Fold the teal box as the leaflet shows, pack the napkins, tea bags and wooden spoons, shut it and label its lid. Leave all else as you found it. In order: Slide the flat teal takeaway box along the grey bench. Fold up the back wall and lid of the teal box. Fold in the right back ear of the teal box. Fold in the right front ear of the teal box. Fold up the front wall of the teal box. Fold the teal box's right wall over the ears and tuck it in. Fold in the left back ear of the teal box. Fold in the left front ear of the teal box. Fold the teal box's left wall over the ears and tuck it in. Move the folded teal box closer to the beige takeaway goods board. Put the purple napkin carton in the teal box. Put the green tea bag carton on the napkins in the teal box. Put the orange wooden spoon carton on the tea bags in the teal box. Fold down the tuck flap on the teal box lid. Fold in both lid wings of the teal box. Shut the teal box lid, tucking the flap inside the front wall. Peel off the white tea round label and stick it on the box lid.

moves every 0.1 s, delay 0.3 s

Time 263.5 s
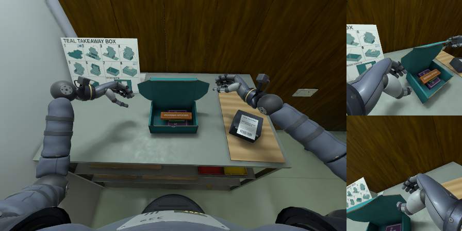C554 R551604371414537535536497593039t515520624i521574625m504574625r488575622l472577609e625591263 L453612356569571491479507402040t515481625i521425626m504425625r488426621l473424610e410617266 E500554

L500495513499485488500
L501495513500486488500
L501495513500486488500
L501495513499485489500
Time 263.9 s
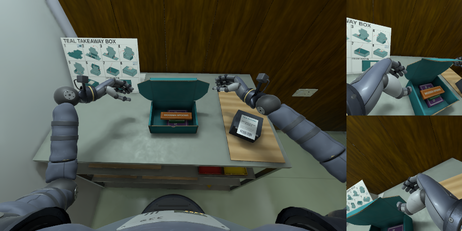C554 R551605373413534536538500592039t515520624i521574625m504574625r488575622l472577609e624592263 L453610363581558506502507400040t515481625i521425626m504425625r488426621l473424610e417621264 E500554

L501496512499486489500e516506497
L501496510499489491500e508503497
L501497507500493494500e503501498
L501499504500496497500
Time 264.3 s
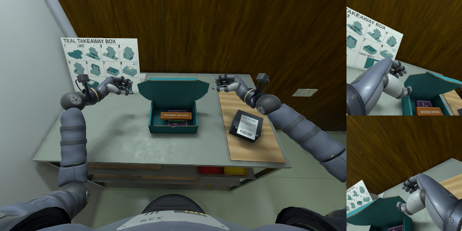C554 R551605373413534536538500592039t515520624i521574625m504574625r488575622l472577609e624592263 L453607369587543525525504403040t515481625i521425626m504425625r488426621l473424610e425624262 E500554

L500500501
hold
hold
hold
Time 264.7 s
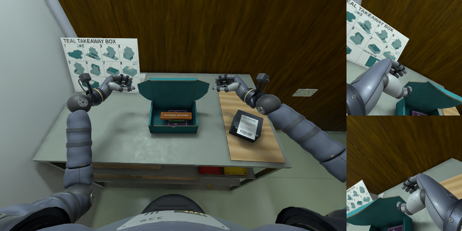C554 R551605373413534536538500592039t515520624i521574625m504574625r488575622l472577609e624592263 L454605373587534535537500407040t515481625i521425626m504425625r488426621l473424610e428625261 E500554

hold
R493502502 L506503502e495499500
R486505505 L513505505e493498500
R483507508 L517507507e500499502
R482507509 L518507507e507501504
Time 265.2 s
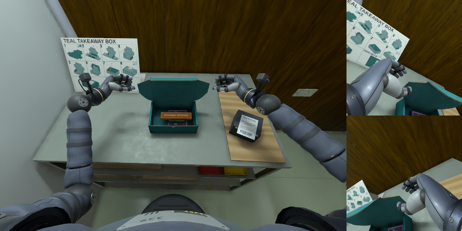C554 R551605373413534536538500592039t515520624i521574625m504574625r488575622l472577609e624592263 L454605373587534535537500407040t515481625i521425626m504425625r488426621l473424610e428625262 E500554

R482507508 L517507507e504500503
R485506506 L515506505e497498503
R491503503500499500500 L508504503e496499501
Le498500500
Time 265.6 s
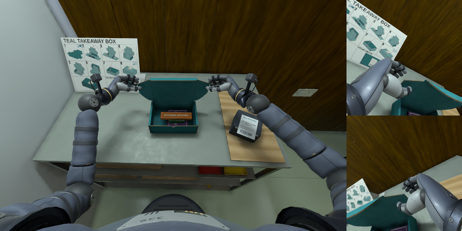C554 R543608376413534536538500593039t515520624i521574625m504574625r488575622l472577609e618598267 L462608376587534535537500407040t515481625i521425626m504425625r488426621l473424610e428625262 E500554

hold
Rt500504500i500496500m500496500r500496500l500495500 L501499499t500495500i500505500m500504500r500504500l500503500
Rr500495500l500494500 Lt500494500i500506500m500505500l500504500
Rt500504500i500496500m500496500r500495500l500494500 Li500506500m500505500r500504500
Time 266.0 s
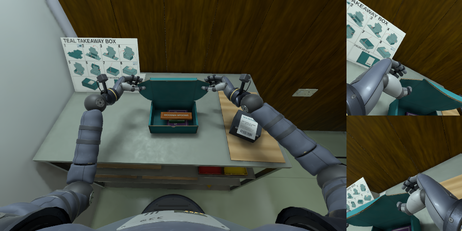C554 R540609377413534535537500593039t515520624i521574625m504574625r488575622l472577609e615600269 L465610377587534535537500407040t515481625i521425626m504425625r488426621l473424610e427624263 E500554

Rt500503500i500496500m500496500r500495500l500495500 Lt500494500i500506500m500505500r500504500l500504500
Rt500503500i500496500m500496500r500495500l500495500 Lt500495500i500506500m500505500r500504500l500504500
Rt500503500i500496500m500496500r500495500l500495500 Lt500495500i500506500m500505500r500504500l500505500
Rt500503500i500496500m500496500r500495500l500495500 Lt500495500i500506500m500505500r500504500l500505500
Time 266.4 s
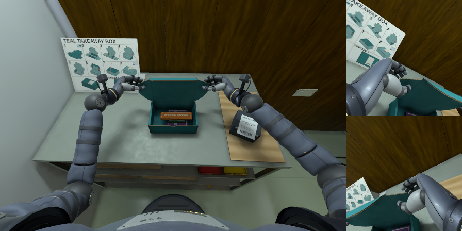C554 R540609377413534535537500593031t515524624i521570625m504570625r488569622l472571609e615600269 L465609377587534535537500407029t515475625i521431626m504431625r488430621l473427610e427624263 E500554

Rt500503500i500496500m500496500r500495500l500495500 Lt500495500i500506500m500505500r500504500l500505500
Rt500503500i500496500m500496500r500495500l500495500 Lt500494500i500506500m500505500r500504500l500505500
Rt500504500i500496500m500496500r500495500l500495500 Lt500494500i500507500m500505500r500504500l500506500
Rt500504500i500496500m500496500r500495500l500495500 Lt500498500i500507500m500505500r500504500l500506500
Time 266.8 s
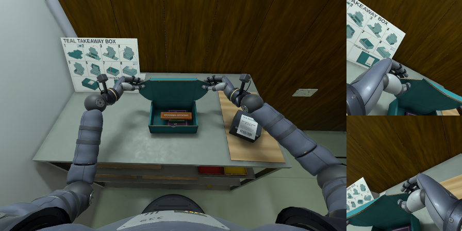C554 R540609377413534535537500593023t515527624i521565625m504565625r488563622l473564609e614600269 L465609377587534535537500407016t515469625i521439626m504437625r488435621l473433610e427624263 E500554

Rt500504500i500496500m500496500r500495500l500495500 Lt500500499i500506499m500505500r500504500l500506500
Rt500504500i500495500m500495500r500495500l500495500 Lm500505500r500504500l500506500
Rt500504500i500495500m500495500r500495500l500496500 Lm500505499r500504500l500506500
Rt500504500i500495500m500495500 Lt501487496i499506498m500502498r500511500l500507500
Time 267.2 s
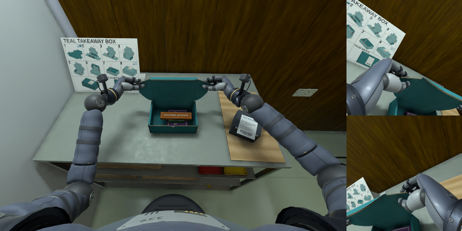C554 R540609377413534535537500593013t515531624i521560625m504560625r488557622l472558609e614600269 L465609377587534535537500407004t515464625i521447626m504443626r488440621l473441610e427624263 E500554

Rt500499500i500495500m500495500r500500499 Lt502477492i499511496m500503497
Rt500505499i500498499m500499500r500498499l500498500 Lt503470488i498515494m500505497l500503499
Rt501515495i499494497m500498498r500497499 Lt503472488i498515493r501505498l501502499
Rt503525490i499490495m501496497r500497499 Li496516493r501506497
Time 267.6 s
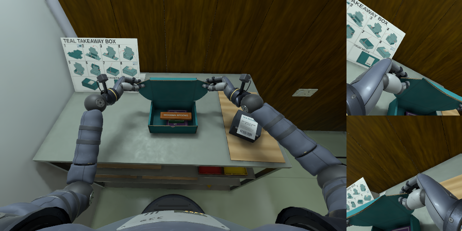C554 R540609377413534535537500593004t515534624i521554626m504554625r488554623l473553609e615600269 L465610377587534535537500407000t515464624i521450625m504448624r487448622l472448610e427624263 E500554

Rt503526489i499489495m501495497r501495498
Rt503525489i499487494m500493497r501494497l500499500 Li496516492
Rm500493497 Lt503472487
Rl500499500
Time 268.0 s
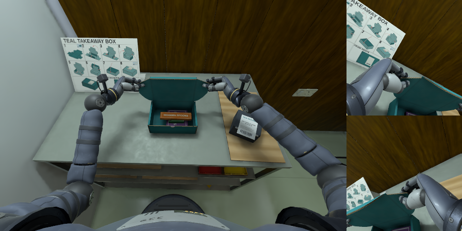C554 R540609377413534535537500593000t515538623i521551624m504553624r487554622l473552609e615600269 L465609377587534535537500407000t516463624i522450626m504449624r487450622l473450609e427624263 E500554

Rr501495498 L499500500
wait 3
Lm500503498r502506497
hold
hold
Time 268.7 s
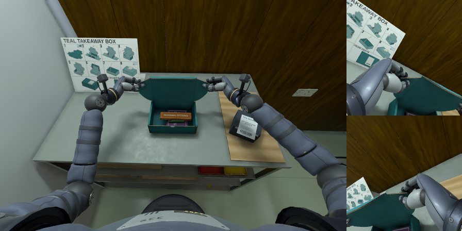C554 R540609377413534535537500593000t515539623i522551624m504552625r488553622l473550609e614600269 L465610377587534535537500407000t516462624i523450625m504449624r487450622l473451609e427624263 E500554

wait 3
Le481495499
Le464488500
Lt502473488i497517492m501502499e459484501
Le460482503
Le463480504
Le466478505
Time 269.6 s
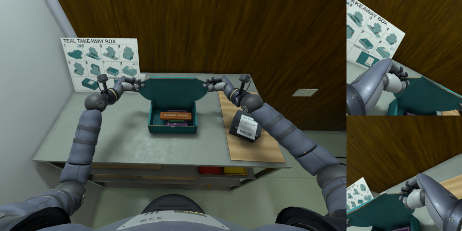C554 R540610377413534535537500593000t515539623i522551624m504552625r488553622l473550609e614600269 L465610377587534535537500407000t516462624i523450625m504449624r487450622l473451609e419622263 E500554

Le469476506
Le473476507
Le476477507
Le479478508
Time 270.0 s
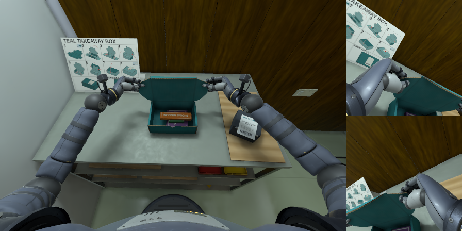C554 R540609377413534535537500593000t515539623i522551624m504552625r488553622l473550609e614600269 L465609377587534535537500407000t515462624i519450625m505449624r487450622l473451609e403613265 E500554

Le481478508
R500500500500501500500 Le485480507
R499500498500503500500 L500501498500497500500e495494500
R498500494500506500500 L501501495500494500500m500502500r501507496l499500500e507512492
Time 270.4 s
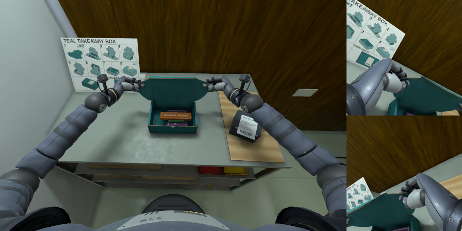C554 R540609377413534535537500593000t515539623i522551624m504552625r488553622l473550609e614600269 L465609377587534535537500407000t515462624i519450625m505449624r487450622l473451609e393604268 E500554

R497500490500510500500 L503501490499490500500
R495500488500514500500 L505501487499486500500
R493500486500517500500 L506501486500483500500
R491500486500518501500 L508501486500482499500l502501500
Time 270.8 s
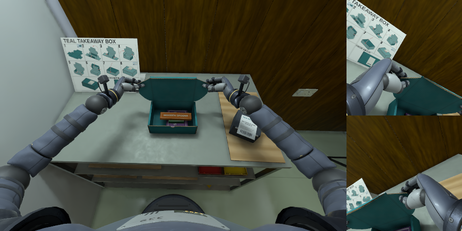C554 R540609376414534539541500591000t515539623i522551624m504552625r488553622l473550609e612604267 L465609377586534539541501409000t515462624i519450625m504448624r487450622l472450609e391601268 E500554

R488501486499518501500r501494497l501499499 L511502485499481499500
R485501485499518501500e444526481 L514502484499482499500
R482502484500517501500e448519483 L517503484500483499500e550522484
R479503485500516501500e454513486 L519504485500483499500e543515488
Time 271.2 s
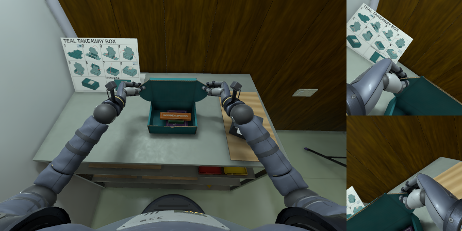C554 R539609372426534558561499579000t515539623i522551624m504552625r488553622l472550609e594620257 L466609372574534557561501421000t515462624i519450625m504448625r487449622l472450609e406618259 E500554

R477505486500515500500r500497498l499501501e460509489 L521506485499484500500e538510492
R477507486500514500500e466505492 L523508485499486500500e532507494
R479509486500511501500i498486494m500495498r499500500e478503494 L522510484499489499500t501475489i500518492r501504498e521504495
R482512486499507501500e491501495 L519513484499493499500e509502495
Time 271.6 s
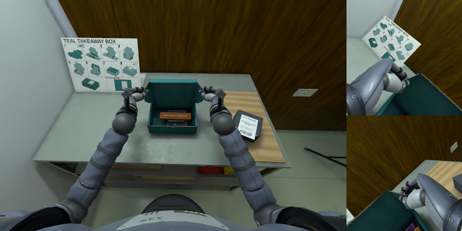C554 R534610366444534575580500560000t516539623i522551624m504551624r488551621l473549608e573629249 L471610366556534575580501440000t515462624i519449626m504449625r487451621l473451609e427627252 E500554

R486515485499502500500t501523490i498485494r500501501l501499500e505500495 L515516484i499521491m500506497e501502491
R489518485e517499494 L511519484t502474488i497521491m500507496r501502499e497502485
R491521485e522498494 L510521484498503499500e495501483
R492522486t501525488i494485493r500499500e517498492 L509523485
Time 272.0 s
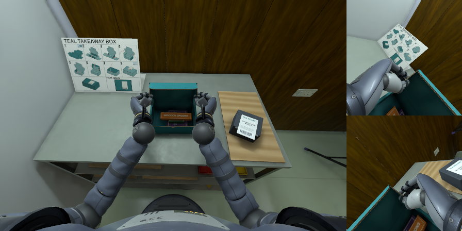C554 R529612359460533585590500543000t517539623i523553625m504553625r488550620l472550609e564630246 L476612360540533586590501457000t517460624i522445627m504446626r487452621l473451609e436629249 E500554

R492524488e510499489 L508524488
R494525490e507499487 L507524489
R498522492t502523489i497482493m501491495e508498489 L504521492
R501520495e509498492 L501518495
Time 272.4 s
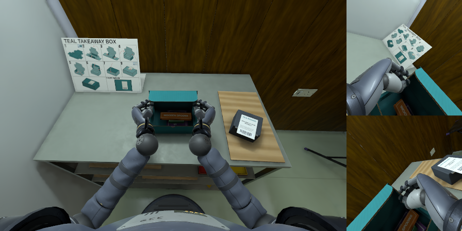C554 R529618352461533586591499541000t517539624i525555626m504553625r488550620l473549609e571630242 L476619353538532587591501459000t518460624i528443627m504447625r488453620l473451609e434630242 E500554

R501514498e507498496 L500513498
Lt504474488i492520492
hold
L502503501
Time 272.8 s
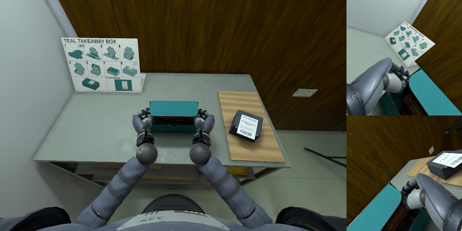C554 R529626348460533586591499542000t515540623i519555626m504554626r488549620l473549609e574629236 L476626348540532586591500458000t516460624i528445627m504447625r488454620l473451609e431630236 E500554

hold
Lt503481492i503516494m501504498
Lt501494498i501504499m500501499
Lt500501500i499499500m500499500r500499500l500499500
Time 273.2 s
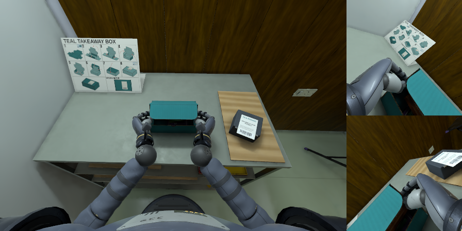C554 R529627347460534585590499543000t515540623i518555626m504554626r488549620l473549609e575629235 L476628348540533585590501457000t516460624i516446626m504447625r488454620l473451609e430629235 E500554

Lt500502500i498498500m500498500r500497500l500498500
Lt500503500i499496500m500497500r500496500l499497500
Rt504523490i502483492 Lt500504500i499496499m500495500r500494500l500496500
Lt499513500i500486498m500488500r500487501l498479500
Ri499485494 Lt499520500i502478497m500483500r499477502l501468499
Rt499524489i495490496m500494497 Lt499525500i502475497m500481500r500474502l502468499
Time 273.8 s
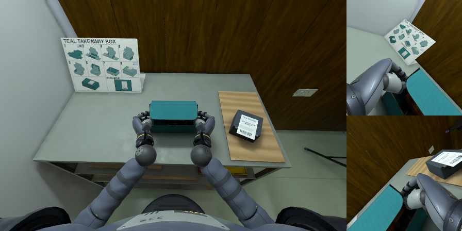C554 R529627347460534585590499543000t515540623i518555626m504554626r488549620l473549609e575629235 L476628348541534585590500456004t516463624i516442627m504444625r488451620l474450609e430629235 E500554

Lt500527500i501476500m500480501r500473501l499476498
Ri498488495m501495498l502498499 Lt500518500i503485501m500480500l499488499
Lr500486499
Ll500497499
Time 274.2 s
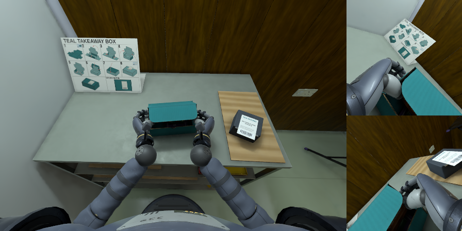C554 R529628347459534585590500544000t518539623i522554626m504552624r488549620l472551610e575629235 L476628348541534584590500456044t515482624i518421624m504426625r488428622l474419609e430629235 E500554

hold
hold
hold
L499499498
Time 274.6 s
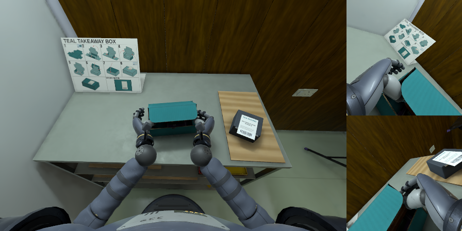C554 R529628347459534584590500544000t517539623i523554626m504552625r488549620l472551610e575629235 L476628348541534584590500456079t515500624i520406625m504407625r488407621l473406608e430629235 E500554

L496497492
L493494486500501501500
L491491483499503501500
L491490485498505502500
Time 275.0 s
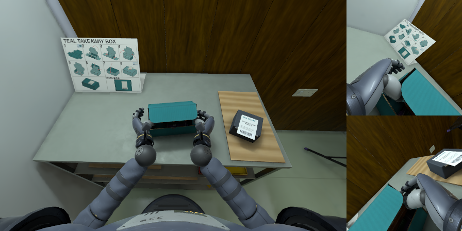C554 R529628347459534584590500544000t517539623i523554626m504552625r488549620l472551610e575629235 L476628347541534584590500456079t515500624i521406625m504406625r488406621l472404607e430629235 E500554

Rt499523490i498488495m500494497l501497499 L493490493496508506500
L496490501495511509500
L497489505494513510500
L497488505493514510500e467487525
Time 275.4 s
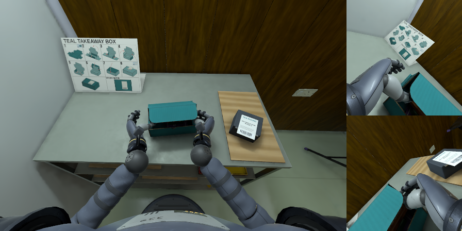C554 R529628348459534584590499544000t517539623i523554626m504552625r488549620l472551610e575629236 L472624340545537581587501451079t515500624i521406625m504406625r488406621l472404607e424627230 E500554

Rm501495498 L497488504493514510500e467484527
L497489504494514510500e469483526
L497490504494513510500e472482526
L498489504493513510500
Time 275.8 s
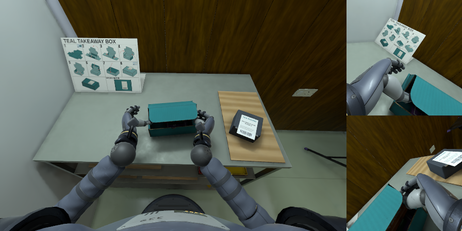C554 R529628348459534584590499544000t517539623i523554626m504552625r488549620l472551610e575629236 L471620341553552567575508434079t515500624i521406625m504406625r488406621l472404607e411623238 E500554

L498489504493514510500
L498489504493514510500
L498489504493514510500
L500490504493514510500
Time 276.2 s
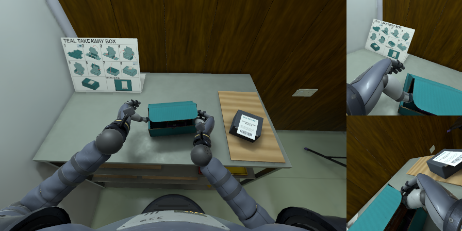C554 R529628348459534584590499544000t517539623i523554626m504552625r488549620l472551610e575629236 L470615342556566550558511420079t515500624i521406625m504406625r488406621l472404607e399615249 E500554

L503491505493513510500
L508492505493513510500
L514494505493512510500
L520496505492512511500
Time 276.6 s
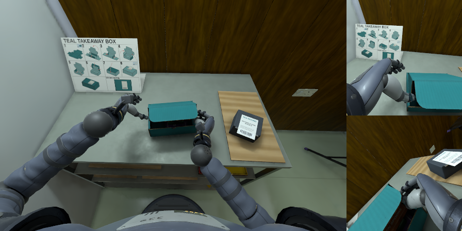C554 R529628348459534584590499544000t517539623i523554626m504552625r488549620l472551610e576629236 L470612343553579531538510408079t515500624i521406625m504406625r488406621l472404607e391605261 E500554

L523497505492512511500e518490538
Rt498523489i498489495m500495497 L524497505493512511500
L524497505493512511500
L523497505493512512500
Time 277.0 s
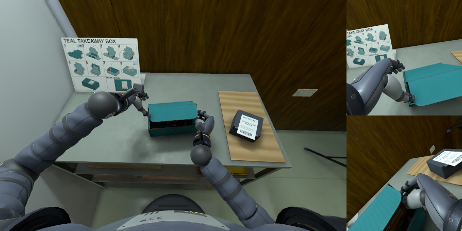C554 R529628347459534584590499544000t517539623i523554626m504552625r488549620l472551610e576629236 L476609345544589512519504402079t515500624i521406625m504406625r488406621l472404607e394601275 E500554

L523497505493512512500
L524497504493512511500
L524498504492512511500
L523498505492512511500
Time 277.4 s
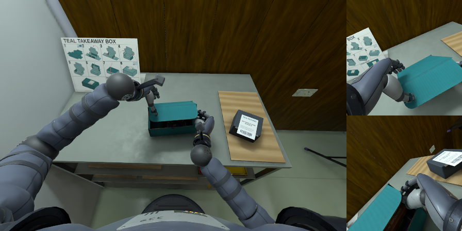C554 R529628347459534584590499544000t517540623i523554625m504552624r488549620l472551610e575629236 L486609346528596495501495400079t515500624i521406625m504406625r488406621l472404607e404596290 E500554

L524498505493512511500
Rt498522490m500496499 L524499504494512511500
L520501504494510509500
L515505505495507507500
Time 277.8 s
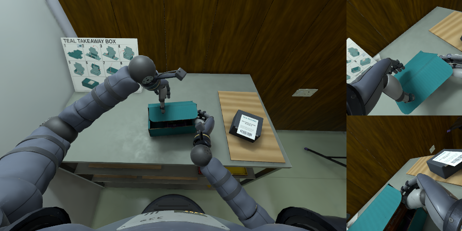C554 R529628347459534584590499544000t517540623i523554625m504552624r488549620l472551610e575629236 L495608347509598480484481403079t515500624i521406625m504406625r488406621l472404607e417590303 E500554

L509511506498504504500
Rt498516494i498492497m501497499l501498499 L503515506
Rt499505498i499498499m500499499l500499500 L500517505
R500501500t500499500i500501500m500501500r500501500l500501500 L499515505500500500500
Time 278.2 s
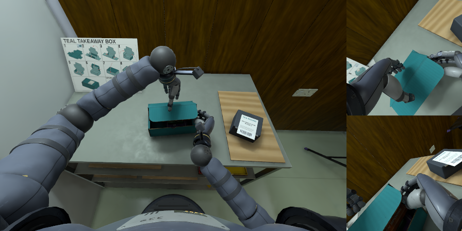C554 R529628347459534584590499544000t517540623i523554625m503552625r488549620l472551610e575629236 L503609349493596472475471408079t515500624i521406625m504406625r488406621l472404607e429584310 E500554

Rt500498500i501502500m500502500r500503500l500503500 L500509504
Rt500497500i501503500m500504500r500504500
Rt499496500i500505500m500506500r500506500l500505500
Rt499487500i499513500m500514500r500517501l499518500
